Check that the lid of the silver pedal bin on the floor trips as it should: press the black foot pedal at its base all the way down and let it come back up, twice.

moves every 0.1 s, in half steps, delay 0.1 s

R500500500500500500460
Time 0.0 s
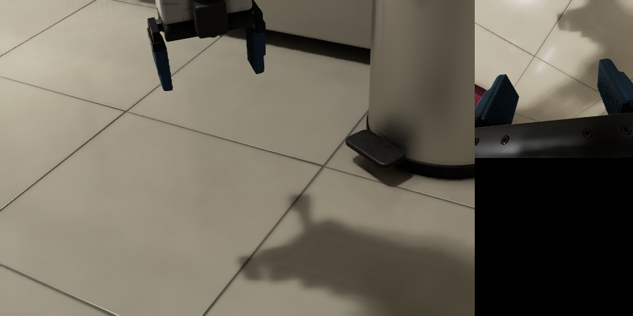C536 R486601428500600500597500524094e461398404

R509506508501498499460
R522518520504496496460
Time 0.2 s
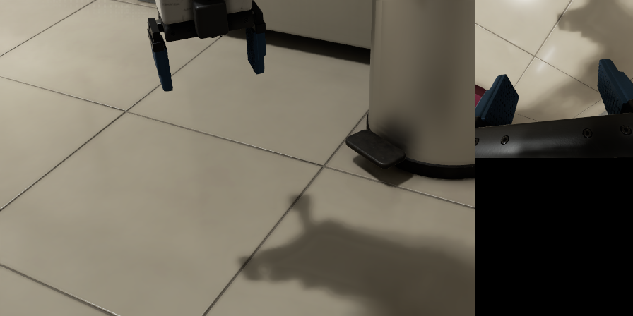C536 R487602429501600501597499525094e462399404

R536532535508494491500
R550542547511490488460
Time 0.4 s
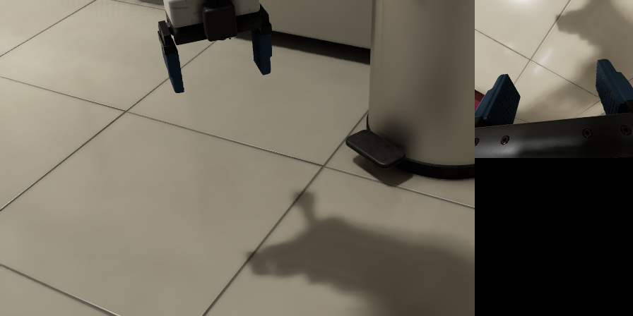C536 R490605432503600503596496526076e463402405

R559550555515488484460
R563554559519488479460e524564518
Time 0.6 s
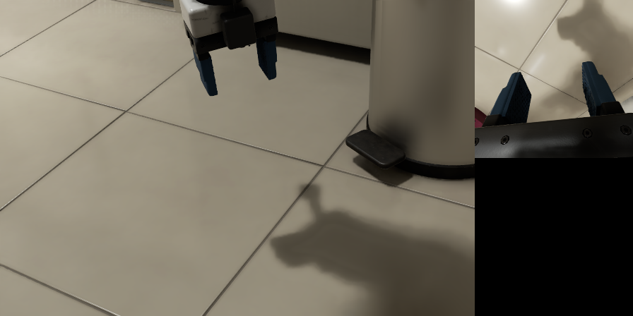C536 R497610438509599508595489530054e464409406

R566556558520488475460e522568520
R566556558520488472460
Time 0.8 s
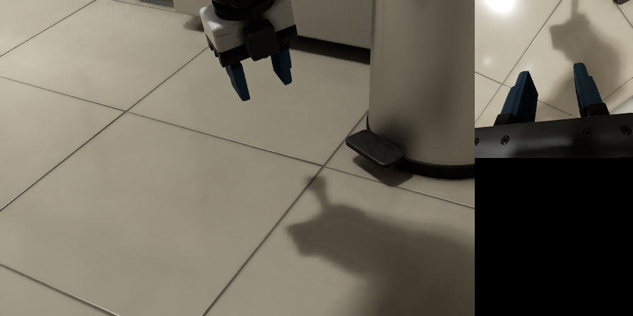C536 R504616444516597516592479534030e467416408

R566558558518490471470
R564558557517490469500
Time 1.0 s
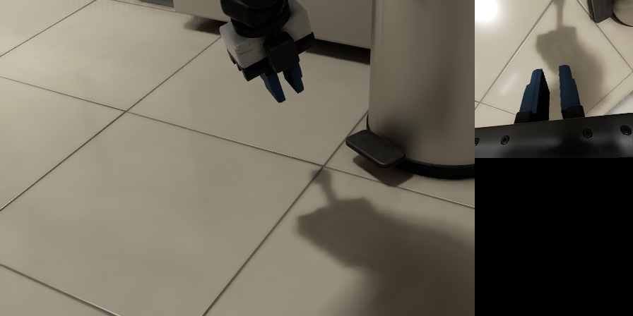C536 R511622451526594523588468535001e468424410

R566560556514490469500
R564560554512492471500
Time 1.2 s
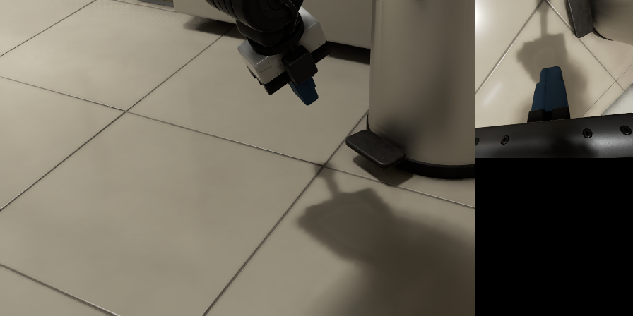C536 R520630458537588530581454537000e469434411

R563562553508492475500
R560564550504492480500
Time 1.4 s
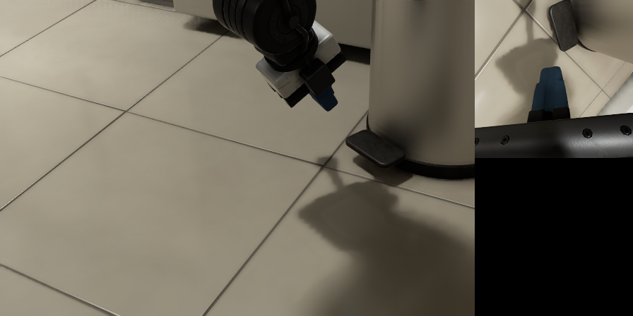C536 R524635462542585532577448538000e469444412

R557564548500494484500
R549564541495494490500
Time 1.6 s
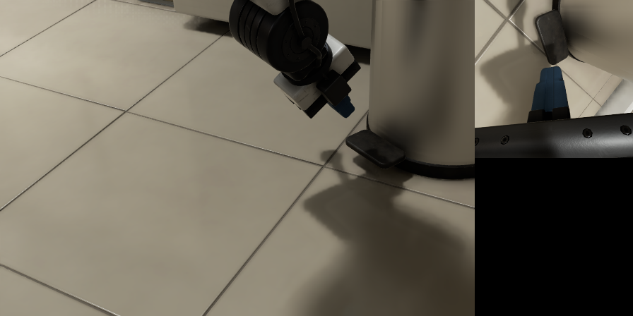C536 R532644469546582533572443540000e470454413

R545558534494494492500
R536552526494494495500
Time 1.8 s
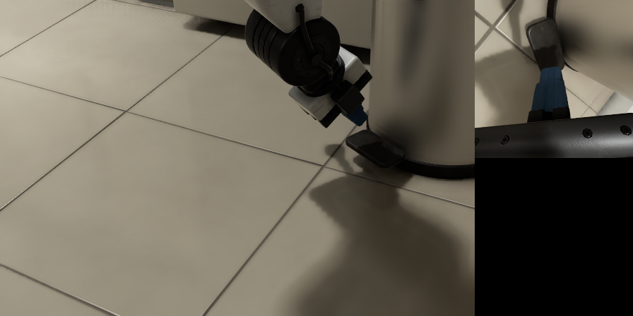C536 R536650472547582532570443543000e470463414

R527542518496496496500
R518530513497496497500
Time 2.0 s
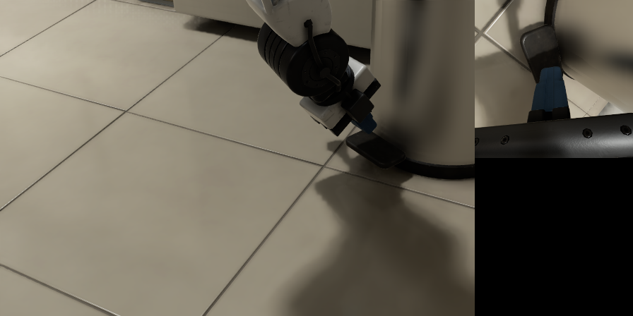C536 R539654474548582532569443545000e470469414

R509518505
hold
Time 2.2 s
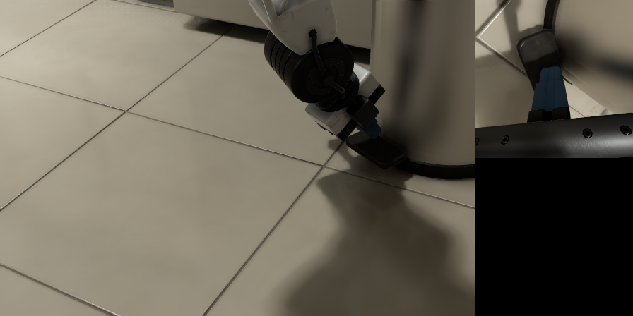C536 R540655475548582532568443546000e471471414

R500502500
hold
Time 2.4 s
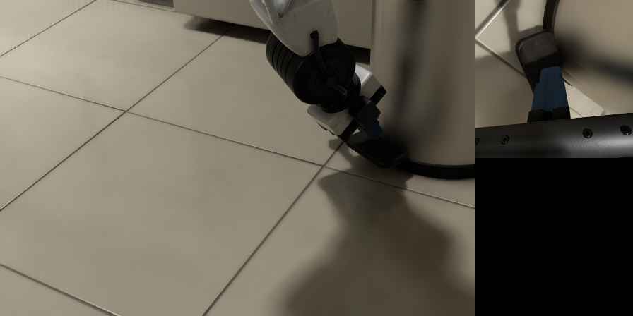C536 R540655475548582532568443546000e471472414

hold
R501506501
R507514504
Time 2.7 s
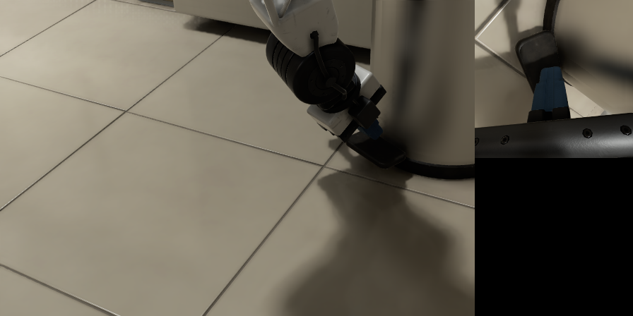C536 R540656475548582532568443546000e471472414

R509522505
R507528507
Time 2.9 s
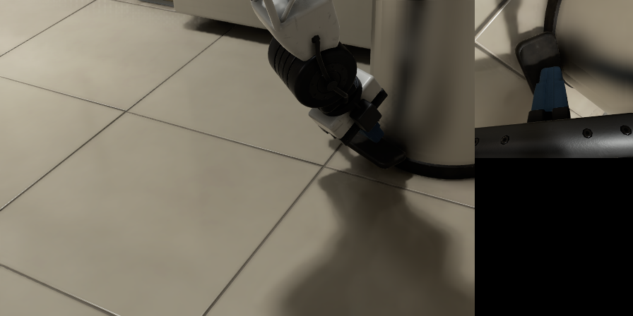C536 R541658475548582532568443546000e471475413

R503532503
R500530500
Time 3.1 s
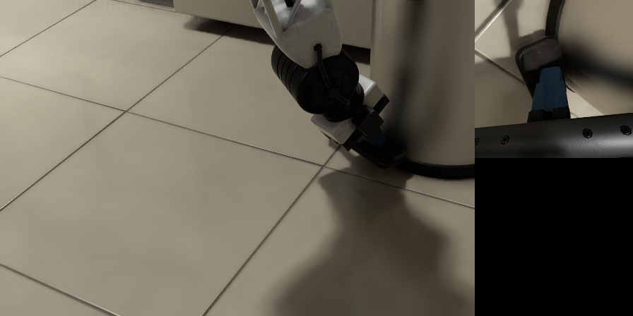C536 R541661476548582532568443546000e470479413

R500530500
R500538500
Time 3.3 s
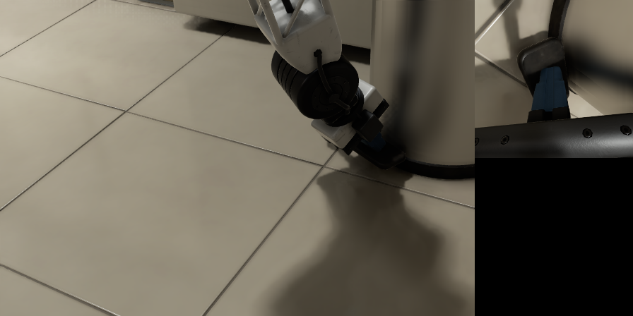C536 R541663476548582532568443546000e470480413

R500540500
R500540500
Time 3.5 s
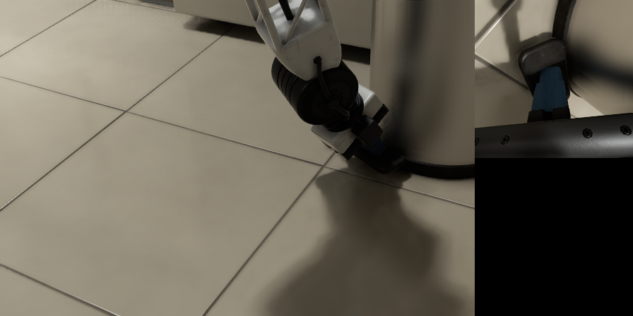C536 R541666476548582532568442546000e470483413

R500536500
R500528500
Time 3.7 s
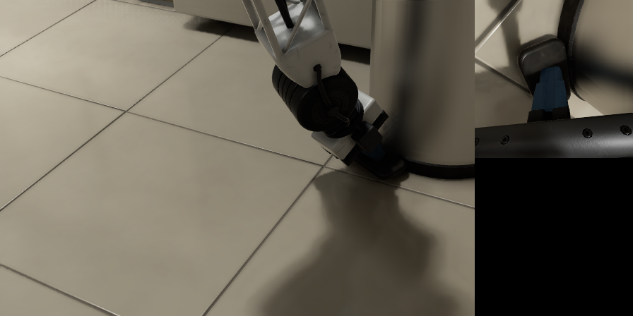C536 R541668476548582532568442546000e469486412

R500520500
hold
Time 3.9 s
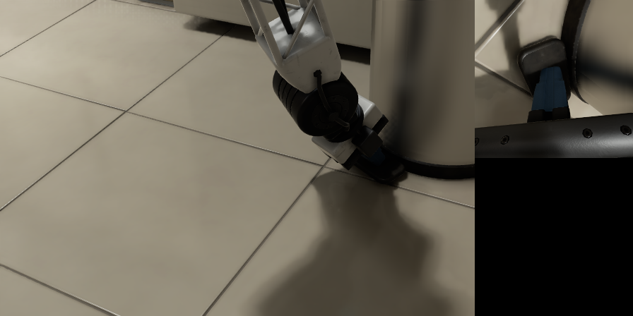C536 R541669476548582532568442546000e469487412

hold
hold
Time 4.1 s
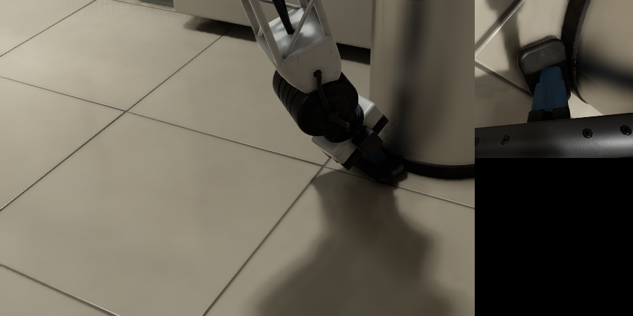C536 R541669476548582532568442546000e469487412

R499506499
R499496499
R499488499
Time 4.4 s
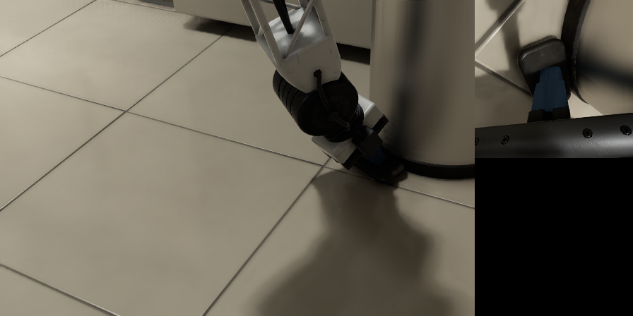C536 R541668476548582532568443546000e469486412

R500480500
R500476500
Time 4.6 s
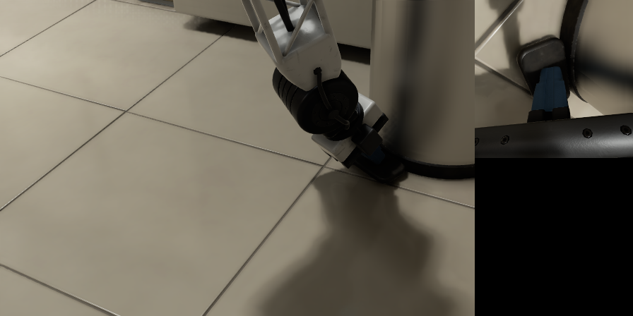C536 R541666476548582532568443546000e470484413

R501476501
R501480501
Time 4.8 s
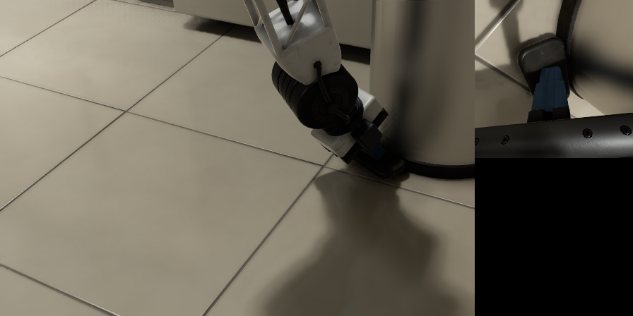C536 R541664476548582532568443546000e470481413

R500484500
R500486500
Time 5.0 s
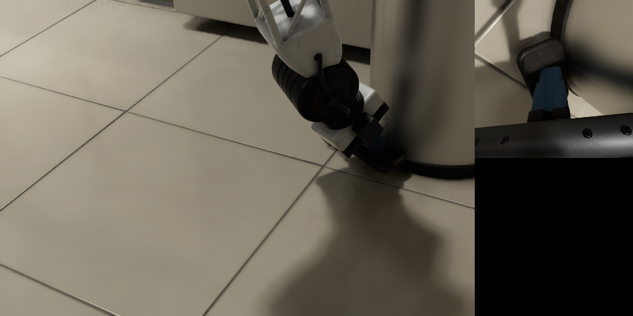C536 R541662476548582532568443546000e470479413

R500488500
R500492500
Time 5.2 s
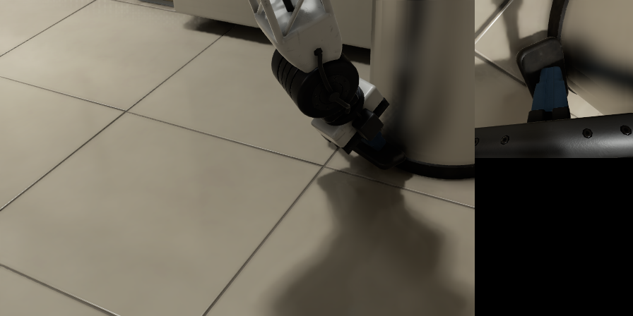C536 R541661476548582532568443546000e470478413

R500496500
R500498500
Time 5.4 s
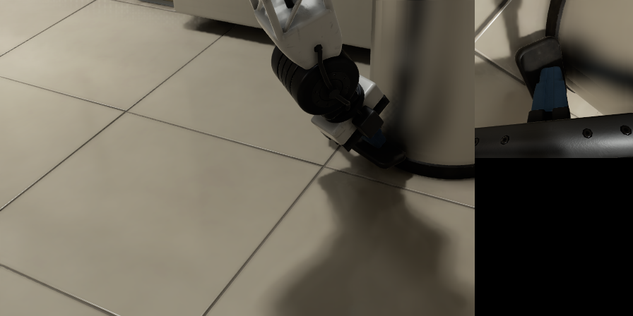C536 R541660476548582532568443546000e471477413

hold
R500506500
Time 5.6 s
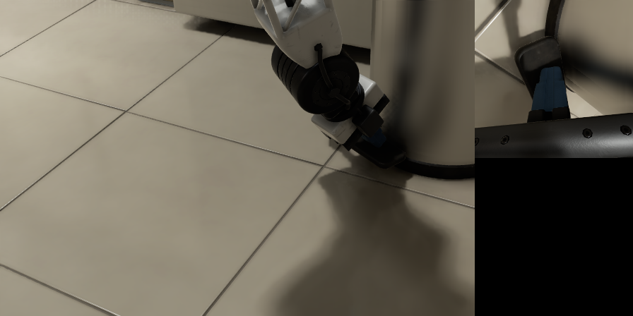C536 R541660476548582532568443546000e471477413

R499512499
R499520499
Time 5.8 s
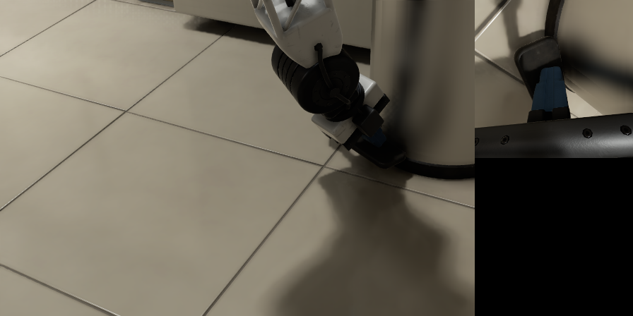C536 R541661476548582532568443546000e470478413

R500526500
R500534500
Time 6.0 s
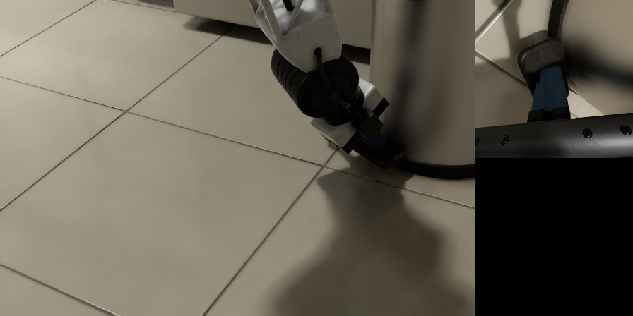C536 R541662476548582532568443546000e470480413

R500540500
R501540501
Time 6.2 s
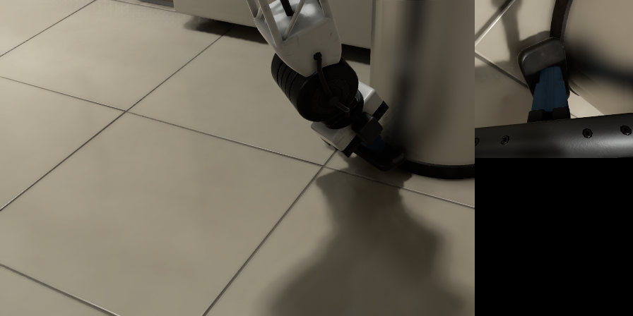C536 R541664476548582532568442546000e470482413

R500538500
R500532500
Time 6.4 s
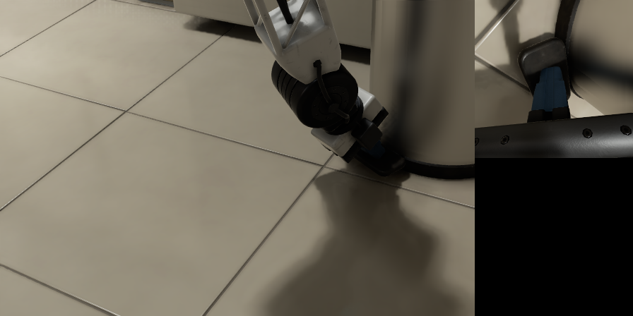C536 R541667476548582532568442546000e470485412

R500526500
hold
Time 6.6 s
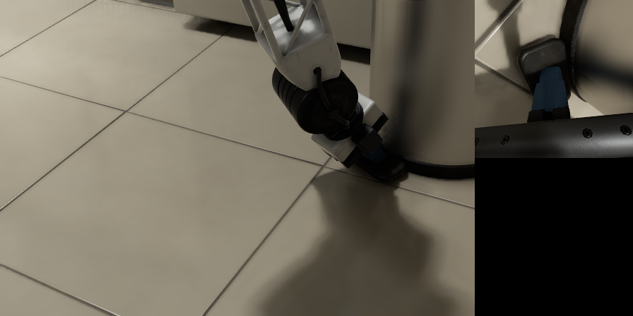C536 R541669476548582532568442546000e469487412

hold
hold
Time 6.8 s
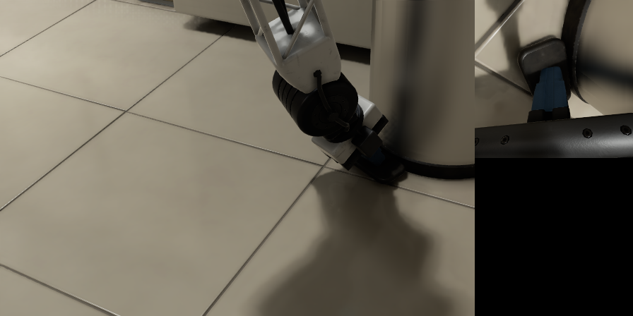C536 R541669476548582532568442546000e469487412

hold
R500506500
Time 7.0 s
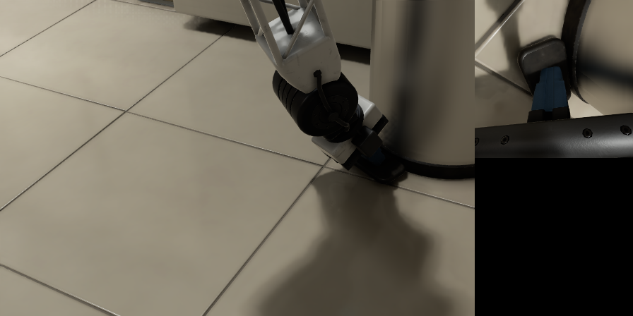C536 R541669476548582532568442546000e469487412

R500494500
R500482500
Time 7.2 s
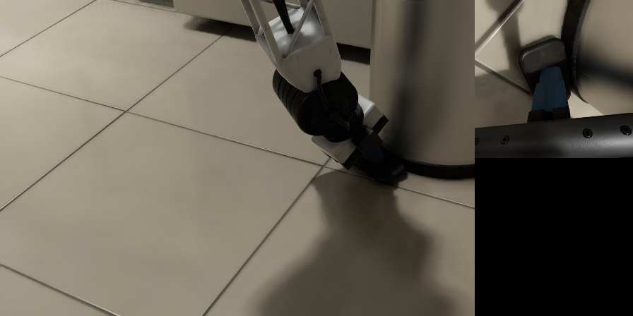C536 R541668476548582532568443546000e470486412

R500470500
R499464499
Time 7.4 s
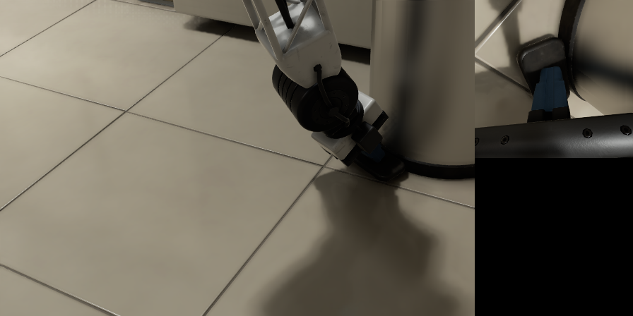C536 R541665476548582532568443546000e470483413

R497460497
R488462492
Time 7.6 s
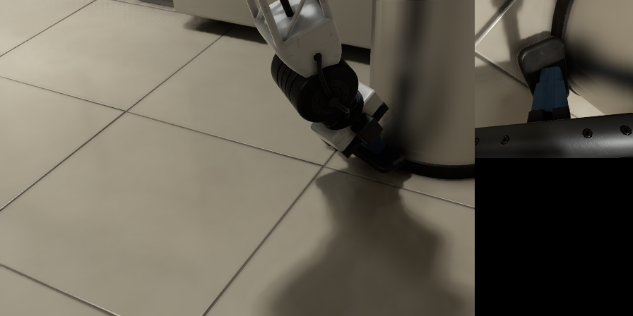C536 R541661475548582532568443546000e470478413

R481462488
R473468482
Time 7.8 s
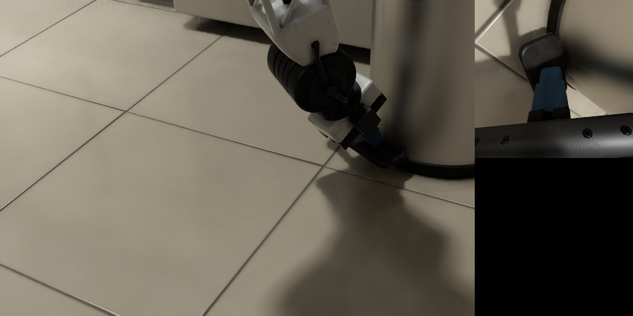C536 R539657474548582532568443546000e470473414

R475472483
R482486487
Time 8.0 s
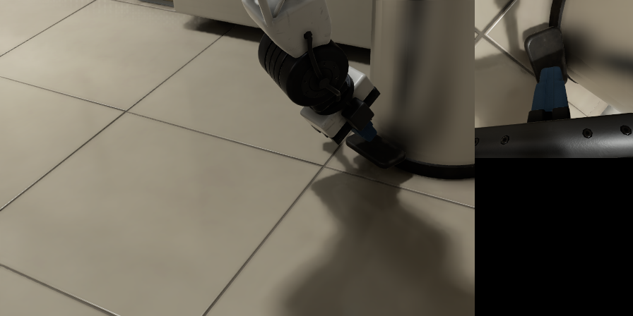C536 R535653472548582532568443546000e470468414

R494494498
hold
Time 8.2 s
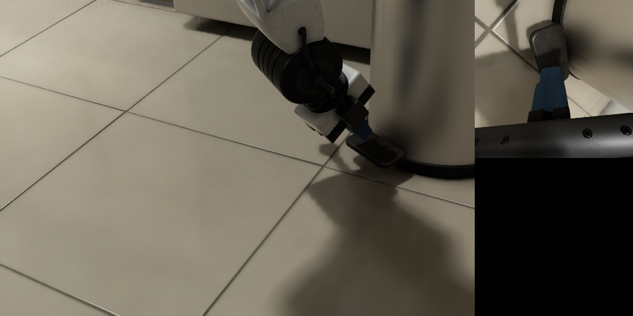C536 R535653471548582532568443546000e470467414

R500500500
hold
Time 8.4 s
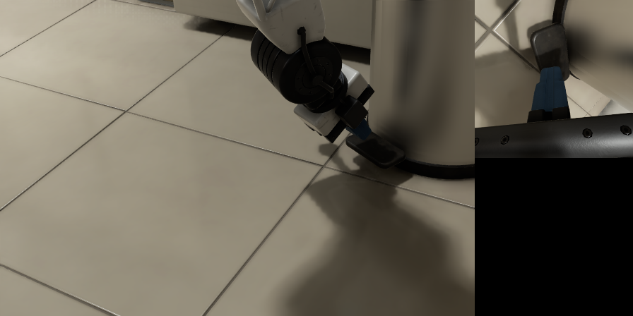C536 R535653471548582532568443546000e470467414

hold
R490488494500500500540
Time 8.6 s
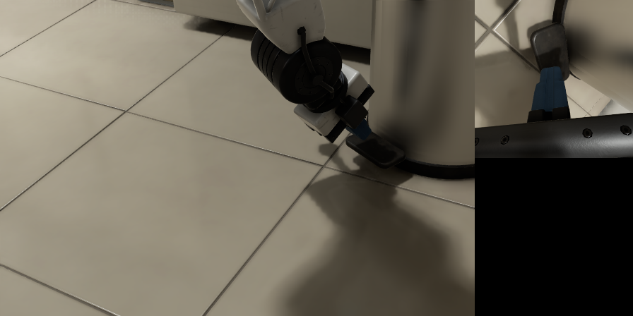C536 R535653471548582532568443546000e470467414

R478476486500500500540
R470464479500500500540
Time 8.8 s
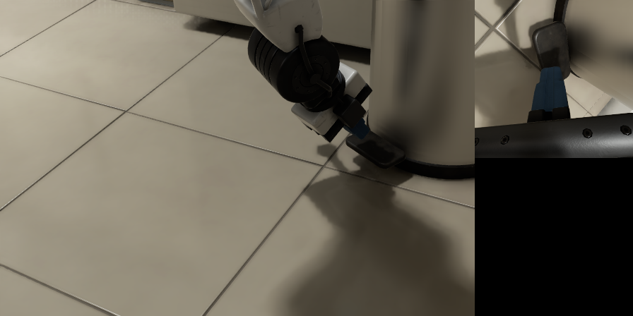C536 R533651470548582532568443546006e470463414

R463458475500500500540
R460456473500500500540
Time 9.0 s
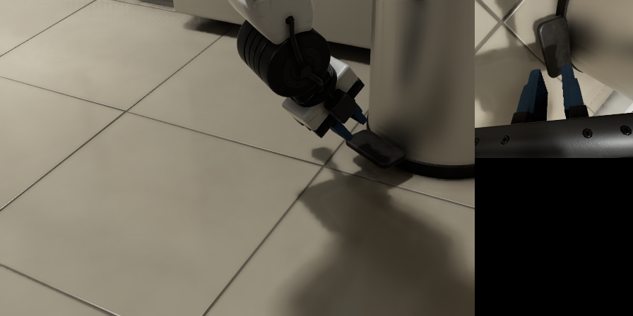C536 R529646467548582532568443546034e469457415

R462456474500500500540
R466462478500500500540
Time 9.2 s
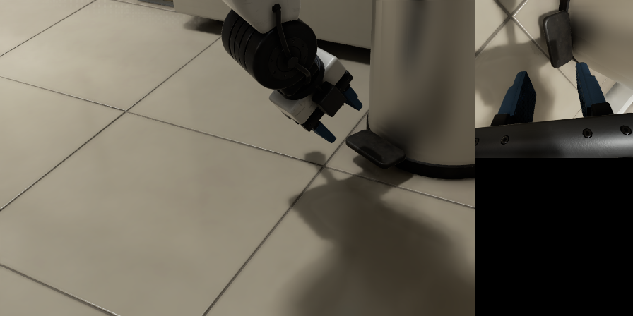C536 R525641464548582532568443546063e468451415

R472468483500500500531
R478478486
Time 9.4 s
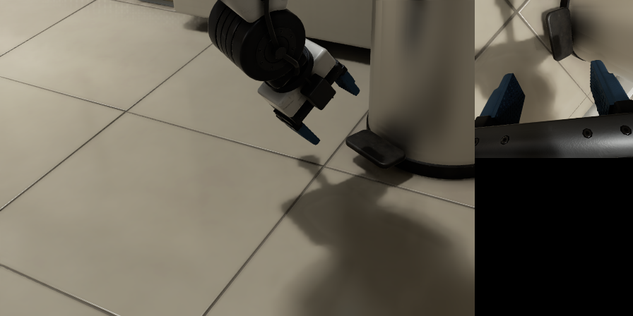C536 R521638462548582532568442546092e467447415

R487484491
R493492496
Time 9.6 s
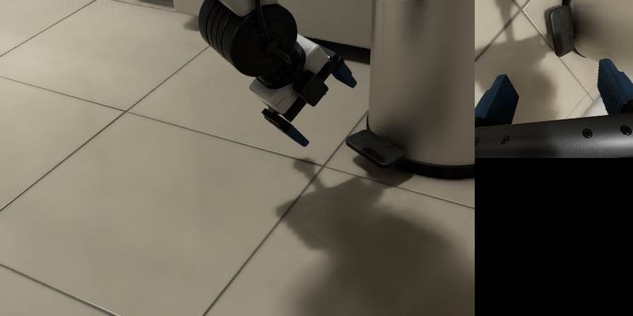C536 R520636461548582532568442546094e467444415

hold
R500500500
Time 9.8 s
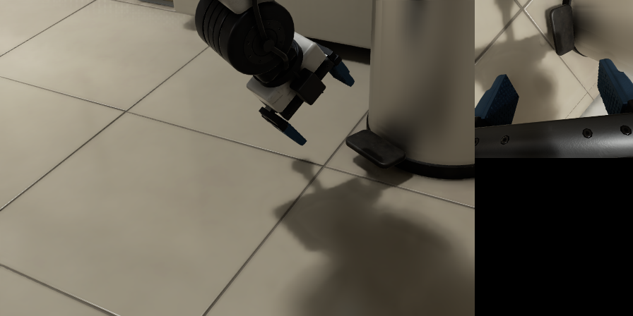C536 R520635461548582532568442546094e467444415

hold
hold
